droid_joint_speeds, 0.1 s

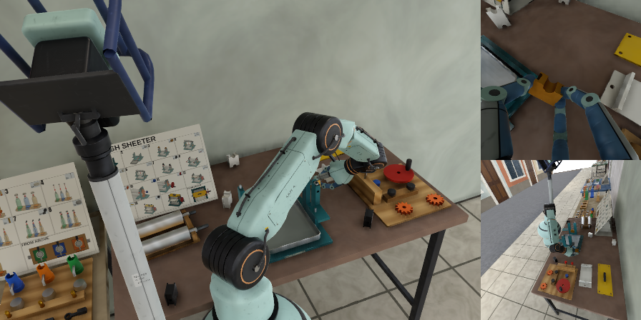R joints 62 56 74 57 73 -12, 396 -427 65, 56 48 -68, 27 -88 -40, 26, tips 0 -52 147, 5 1 146, -5 1 147. Torso joints 251. Base. Camera -629 100 978, 80 -18 -57, -29 -95 -10

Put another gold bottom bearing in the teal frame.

[0.11, -0.07, 0.45, 0.62, -0.16, -1.06, 0.79, 0.000, 0.000, 0.000, 0.000, 0.000, 0.000, 0.000, 0.000, 0.000, 0.000, 0.000, 0.000, 0.00]
